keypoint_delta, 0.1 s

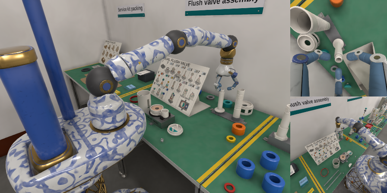R 397 438 888, -1 100 0, -91 -1 42, 44, tips 0 -30 132, 26 15 133, -26 15 133. Base. Camera 593, -4 45 89, 100 8 0

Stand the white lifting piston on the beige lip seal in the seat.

R500519500504501498496501502t500501501i500500500m499500500 B500500500
